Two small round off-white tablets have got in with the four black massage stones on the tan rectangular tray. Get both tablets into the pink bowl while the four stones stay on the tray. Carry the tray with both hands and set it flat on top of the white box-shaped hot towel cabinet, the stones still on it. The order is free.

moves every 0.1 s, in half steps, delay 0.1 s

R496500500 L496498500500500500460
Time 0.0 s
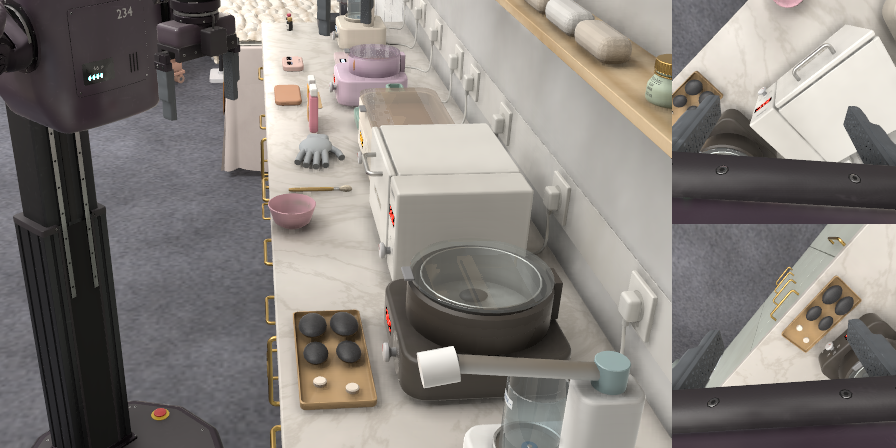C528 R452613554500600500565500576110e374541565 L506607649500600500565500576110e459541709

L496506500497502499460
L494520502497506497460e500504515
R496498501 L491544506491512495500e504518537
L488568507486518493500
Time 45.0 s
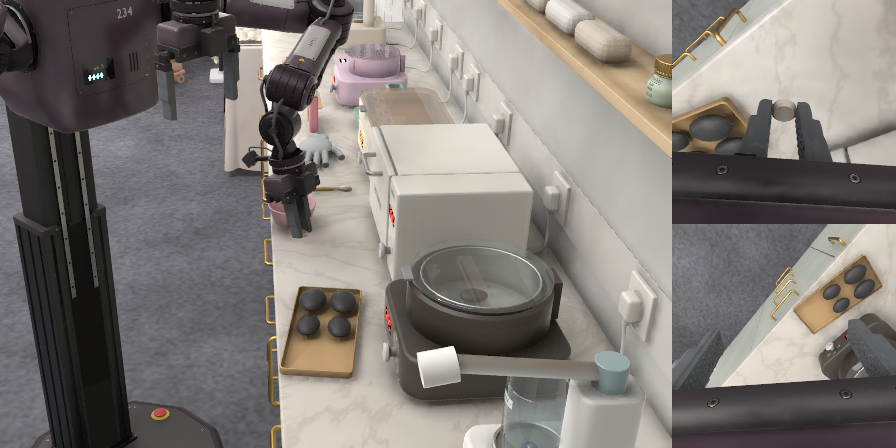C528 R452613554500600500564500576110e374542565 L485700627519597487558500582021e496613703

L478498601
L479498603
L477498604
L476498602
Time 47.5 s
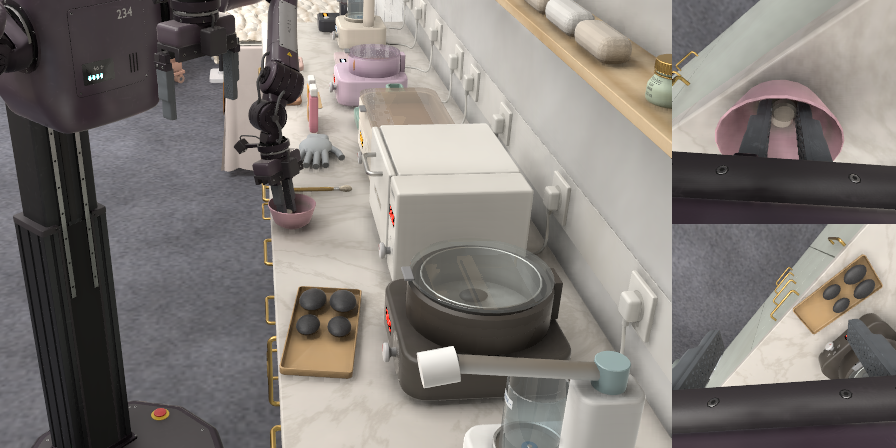C528 R452612554500600500565500576110e374542565 L477714672518597487558500581021e471605746

R506526493497496493460 L498500501500500500507
R514548486494492485460 L497498499
R523568482492488480460 L497496499
R529582480490486476460e490556426 L497486497
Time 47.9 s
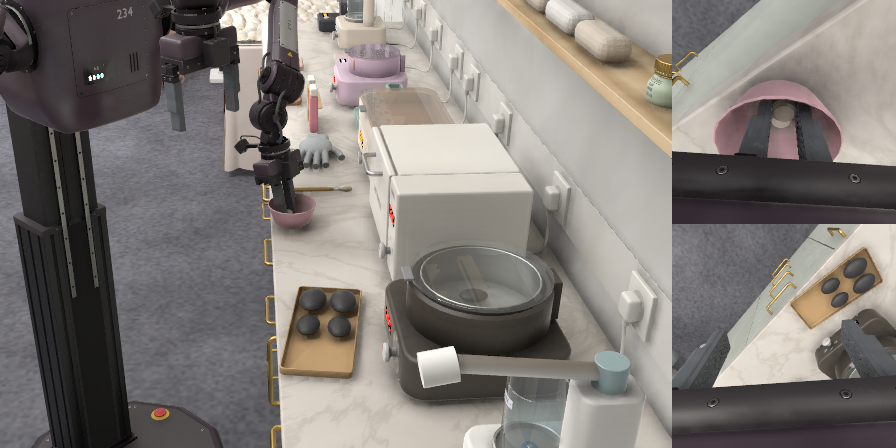C528 R455621552508600496561498579085e372547556 L477715673518597487558500581027e471605746

R532588478489486472460e492570421 L497472499
R534592478488484470460e491576430 L498462501504510499500
R533590480488484470460e493570445 L498458501506522498500
R533590480489484472471e494560457 L499460496507528497500
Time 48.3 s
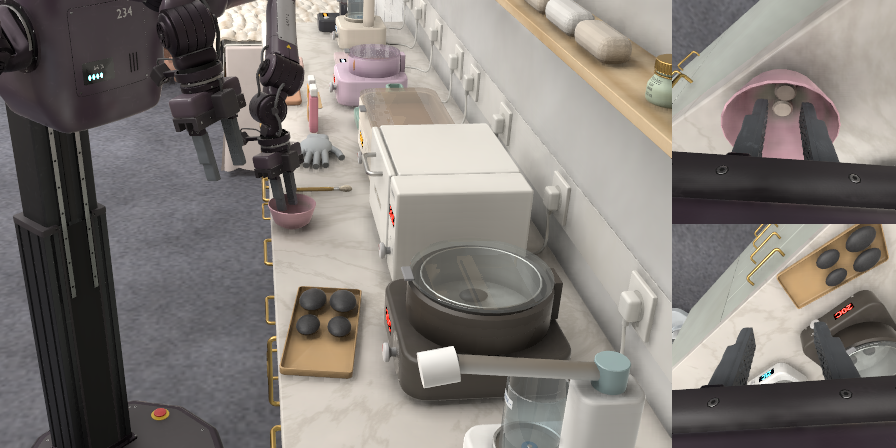C528 R463641547529595491550493586037e369562541 L477708672518598487563498578028e468603748

R533590480489484472500 L501466491509532496500
R533592480488484470500e494574459 L502472484509534496500
R534590478488484470500e493580462 L506476476507536497500
R532590477489484472500e494584468 L507484469508536499500
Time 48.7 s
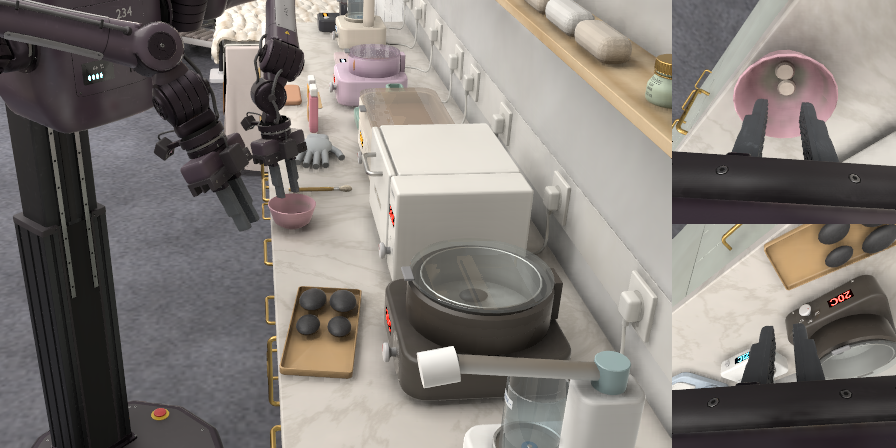C528 R471661543549586487538492592016e369577533 L478701670518598489580492560028e471604746

R532590478488484470500e493588473 L508490467509534496500
R533590480488484470500e496584480 L508494462509534496500
R531590481488484470500e498594486 L511498459509534496500
R529590482488484470500e503596490 L511500457509534496500
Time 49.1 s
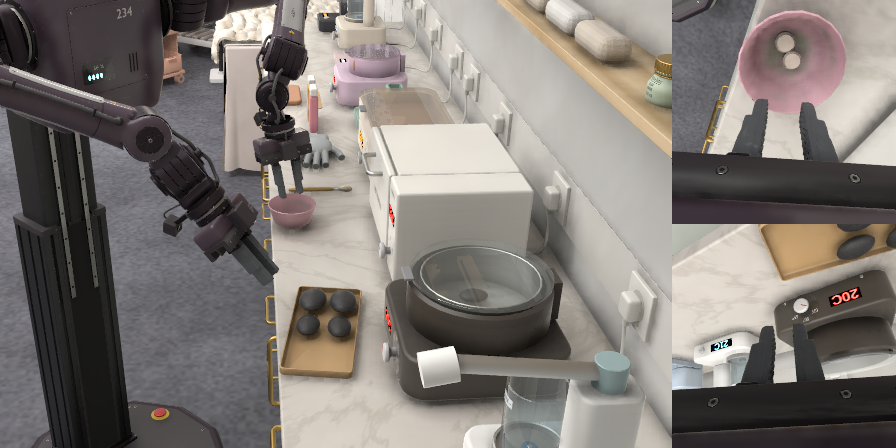C528 R480684538570570488523493597016e368596529 L481699660517598491594487532028e481608736

R527588482489484472500e504598500 L511500457507534497500
R523582487487484473500 L511498457507534497500
R514574492488486475500 L511498457509534496500
R506552498493490481500e510564513 L513498458509534496500
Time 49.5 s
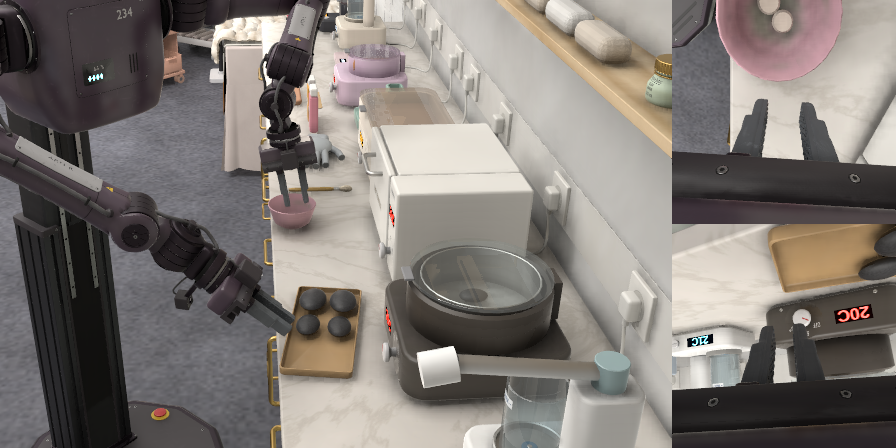C528 R485700535582556490513498599016e370615530 L483699652517598493598484509028e489611724

R501534502496494489500e500550511 L513500458507534497500
R499514503 L511500457507534497500e525500445
L511498459509534496500e526492440
L513498458509536496500e522490442
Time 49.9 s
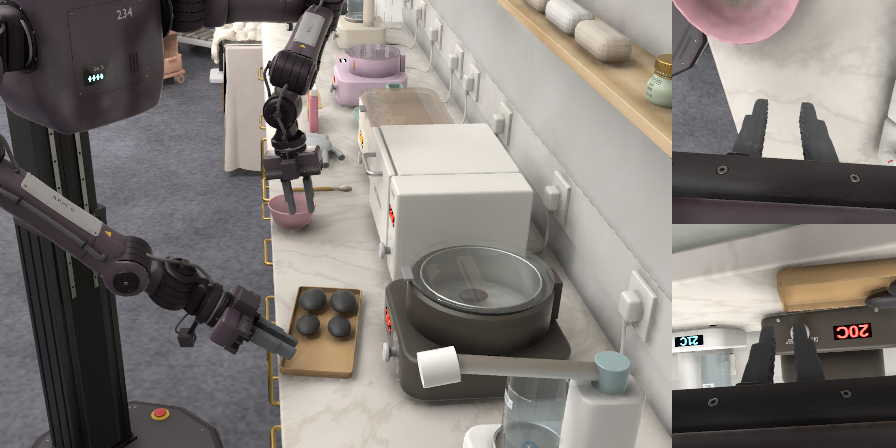C528 R486707535586550492509500600016e369621531 L487699642518598495596482481028e494611712

L511500457507536497500e517484441
L511498457507534497500e518476443
L513498458507534497500e514474443
L513498458507534497500e509476442
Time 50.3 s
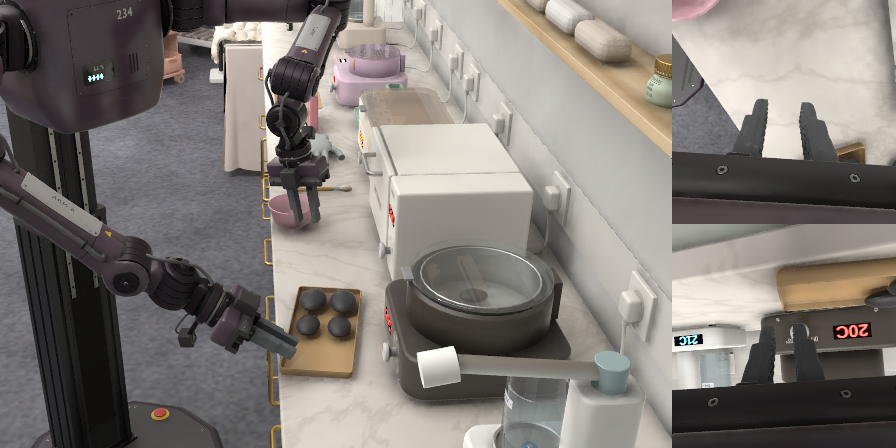C528 R486707535586550492509500600016e369621531 L490700632518598496587482454028e497607700

L511498459509534496500
L511498459509534496500
L513498456507534497500
L513500456507534497500
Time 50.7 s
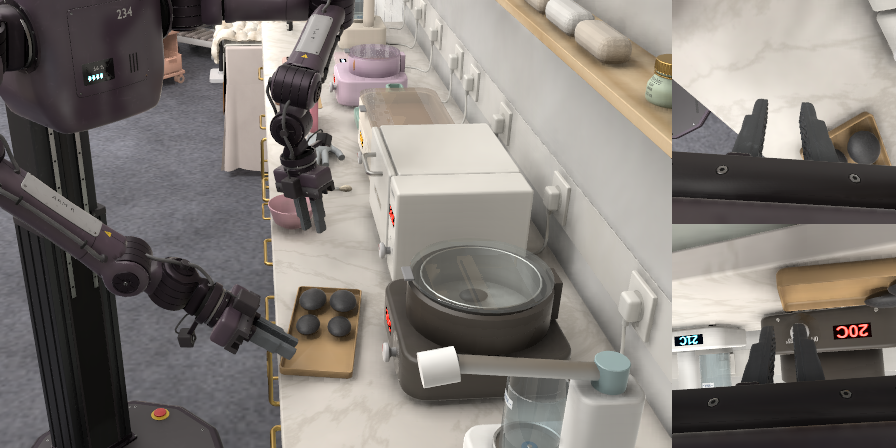C528 R486707535586550492509500600016e369621531 L493699622520598498571484432028e499604688

L513500458507534497500
L513498458507534495500
L511498459507534495500
L511498459507536497500
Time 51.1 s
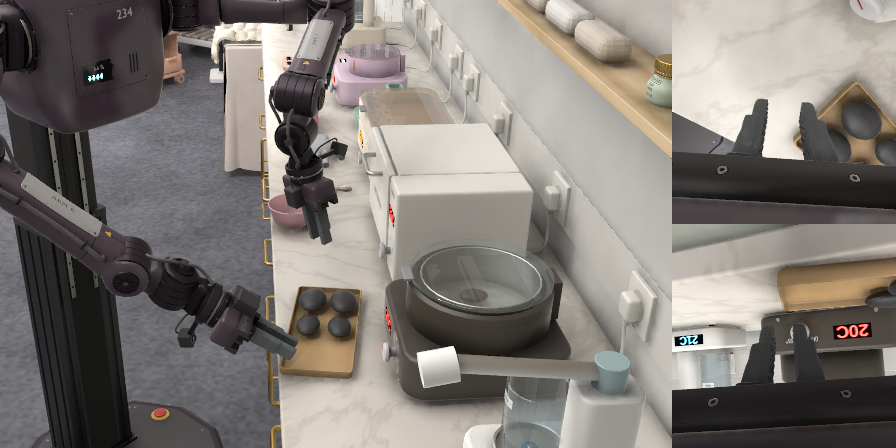C528 R486707535586550492509500600016e369621531 L496700612522598498550487414028e498604678

L511498459507536497500
L513502462507534497500
L511508468509534496500e490496454
L508516473509534496500e491498456
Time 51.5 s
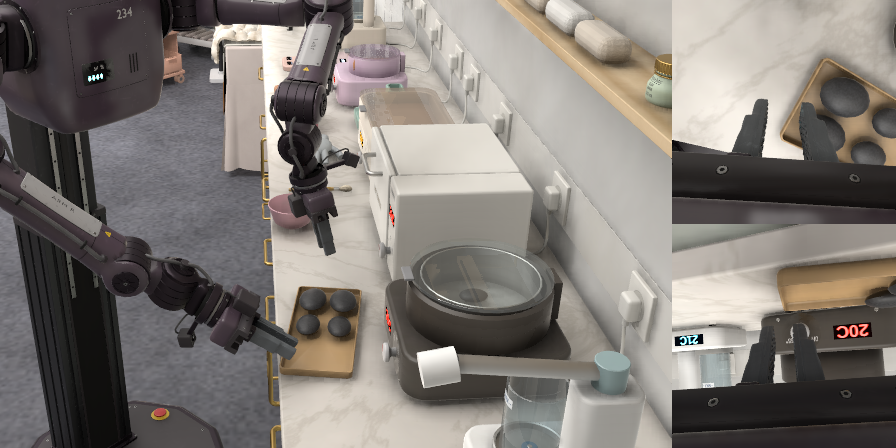C528 R486707535586550492509500600016e369621531 L499700603523597498525493403028e496603669

L506520478507534497500
L502524488506532498500
L500526496506528498500
L502520499503520497500
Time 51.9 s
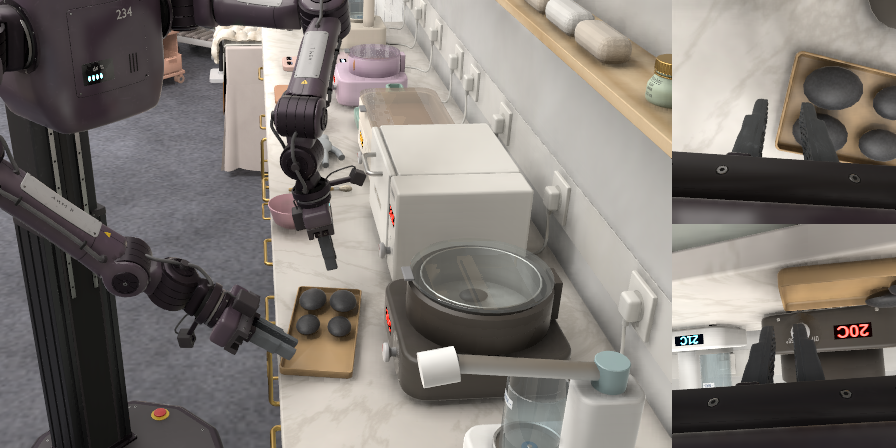C528 R486707535586550492509500600016e369621531 L501706599525597498499499400028e495604664

L500514500501512497500
L498506501502506499500e499514496
hold
hold
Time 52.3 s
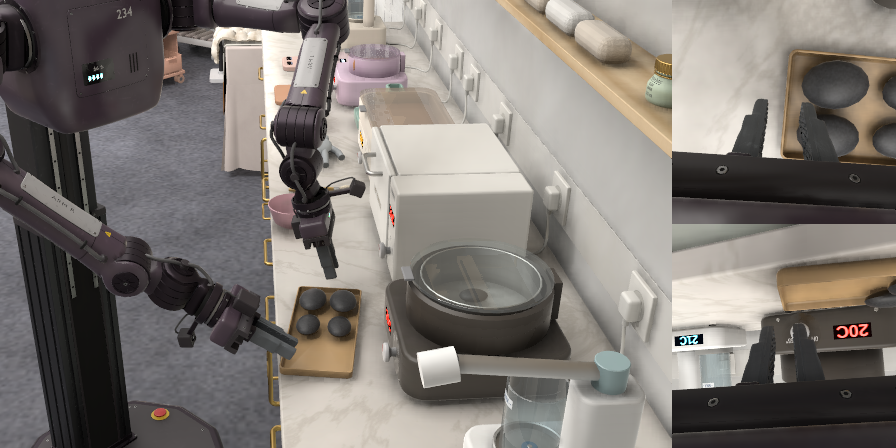C528 R486707535586550492509500600016e369621531 L501708598526597498491500400028e495606664

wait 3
L499500503
R497496503 L500500504
hold
hold
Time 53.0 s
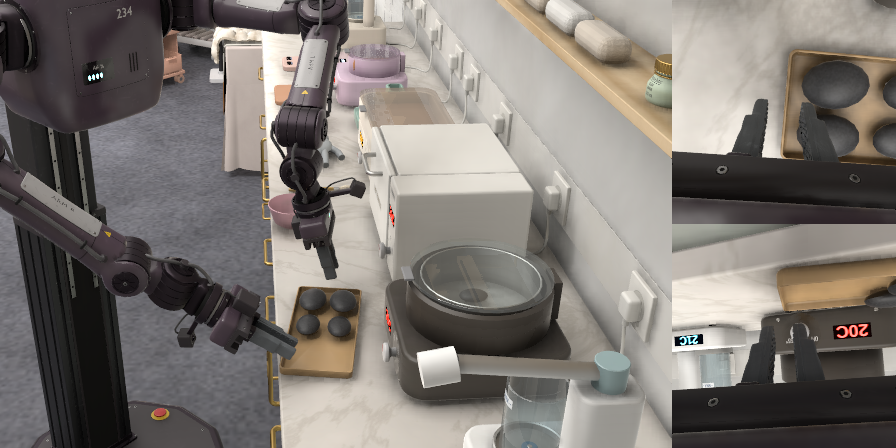C528 R486707535586550492509500600016e369621531 L501708599526597498491500400028e495606664

hold
R498502501 L499500503500500500487
R498506501 L498506501
R499514503 L498514501
R499520503 L497518499
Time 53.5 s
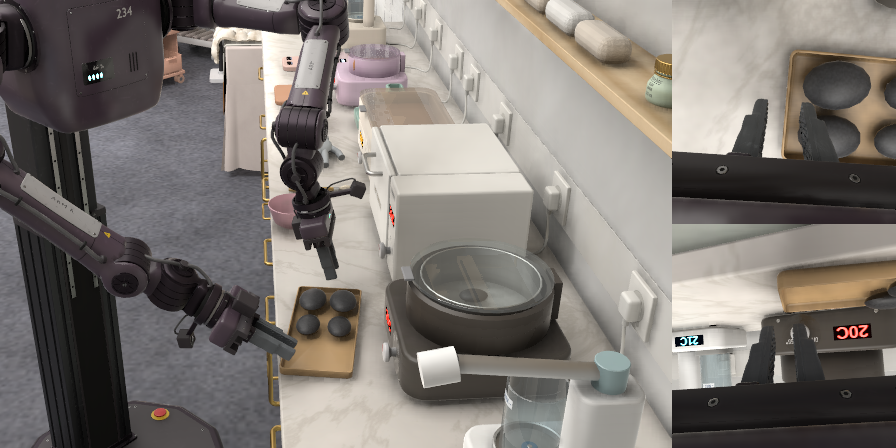C528 R486708535586550492509500600016e370622531 L501710599526597498491501400024e495607664

R498522501 L497520499
R498520501 L500520500
R499518503 L499520503
R499518503 L497518503
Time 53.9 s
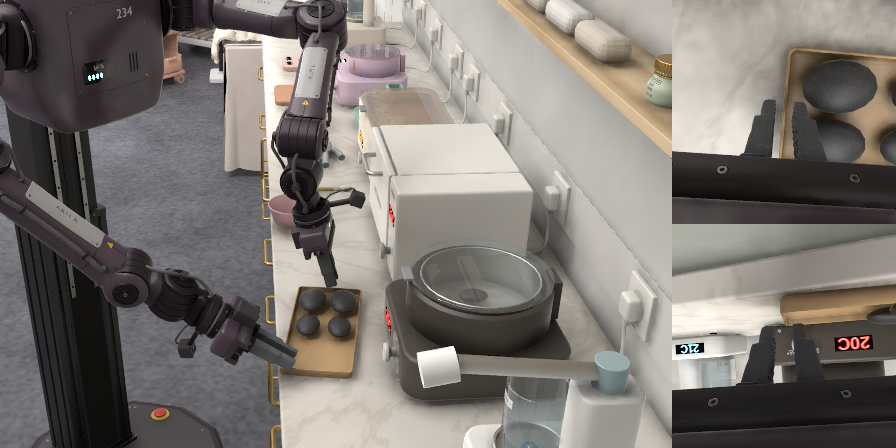C528 R486713535586550492509500600016e371626533 L501714598526597498491501400015e494610662

R498512501 L499512503
R499508503 L499506503
L499502503
hold
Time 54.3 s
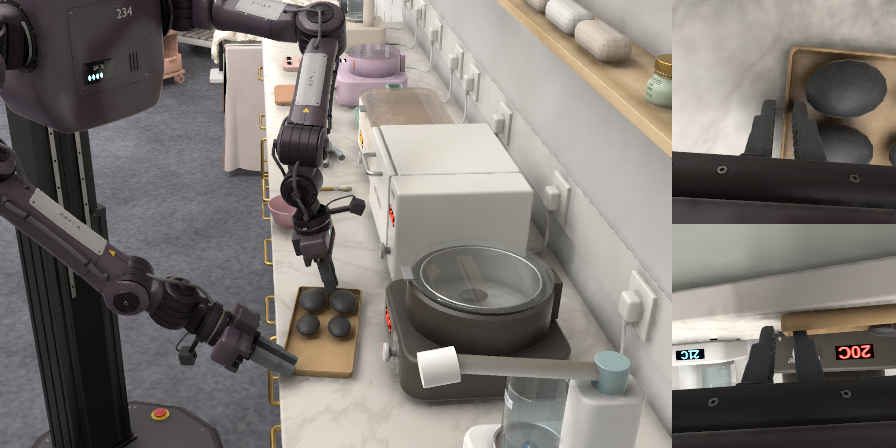C528 R486716535586550492509500600016e372628534 L501717598526597498491501400015e494611662

hold
R498498501499500498485 L497500499500500500485
L497500497
L497498497
